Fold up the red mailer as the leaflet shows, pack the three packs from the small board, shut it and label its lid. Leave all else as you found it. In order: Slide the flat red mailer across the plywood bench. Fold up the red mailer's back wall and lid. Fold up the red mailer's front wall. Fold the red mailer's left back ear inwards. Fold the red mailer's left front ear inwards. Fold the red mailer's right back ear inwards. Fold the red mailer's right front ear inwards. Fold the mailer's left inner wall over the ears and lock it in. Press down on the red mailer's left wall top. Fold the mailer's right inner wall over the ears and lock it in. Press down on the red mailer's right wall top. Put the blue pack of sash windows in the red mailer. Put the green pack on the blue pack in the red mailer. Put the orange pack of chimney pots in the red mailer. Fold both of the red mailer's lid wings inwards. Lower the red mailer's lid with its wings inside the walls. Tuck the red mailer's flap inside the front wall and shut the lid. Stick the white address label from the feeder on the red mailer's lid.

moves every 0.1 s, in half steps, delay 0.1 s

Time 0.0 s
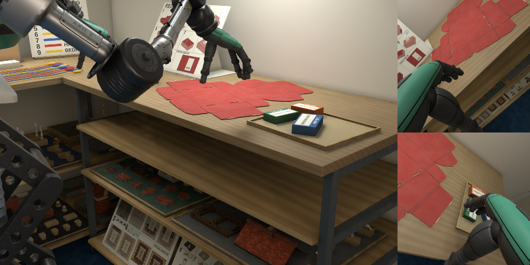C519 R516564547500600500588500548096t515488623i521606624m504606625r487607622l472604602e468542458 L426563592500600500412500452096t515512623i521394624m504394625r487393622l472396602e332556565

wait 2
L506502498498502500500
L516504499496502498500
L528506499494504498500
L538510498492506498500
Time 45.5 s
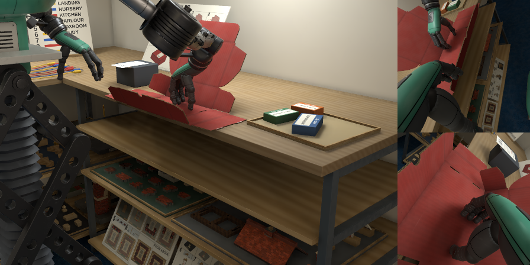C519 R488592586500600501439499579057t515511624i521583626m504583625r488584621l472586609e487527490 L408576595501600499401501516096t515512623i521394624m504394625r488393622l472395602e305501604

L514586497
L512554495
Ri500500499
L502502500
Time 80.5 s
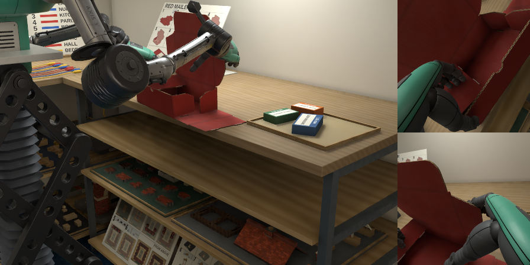C519 R508558570460564566576483562096t515488623i521606624m504606625r488607621l472604602e462544453 L460580602510598516402512483070t515495624i521411625m504410626r487410621l472409608e348547587

L516486509490518542500
L517484511490522546500m501500500
L515486513492528538500
L509492514495540524500m500500499
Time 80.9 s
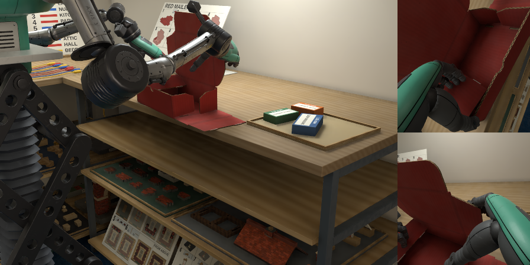C519 R508558570460564566576483562096t515488623i521606624m504606625r488607621l472604602e462544453 L462578603487598511401487494071t515496624i521411625m504409626r487410621l472409608e362544595

L505496516496550510500
L503498518494554504500m499500500
L505500520494554502500
L505502520492552498500
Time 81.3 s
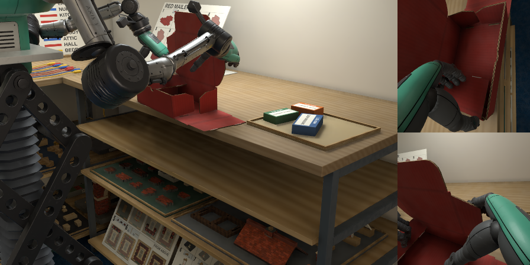C519 R508558570460564566576483562096t515488623i521606624m504606625r488607621l472604602e462544453 L463577606479597514407476527070t515496624i521411625m504411625r487410621l472409608e369539601

L505504520488550493500
L505506520484550491500
L507508520481548489500
L507510520479548487500
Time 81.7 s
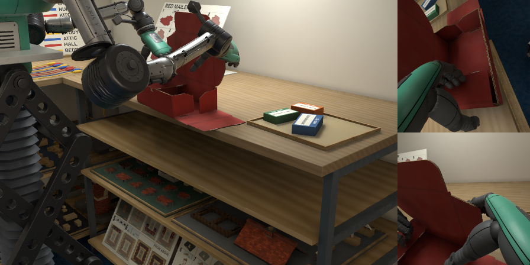C519 R508558570460564566576483562096t515488623i521606624m504606625r488607621l472604602e462544453 L464577610488599512423483562070t515496624i521411625m504411625r487410621l472409608e373535605

L507508518483540487500
L504504510492522494500m501498500
L500502502498506498500
Lm500499501
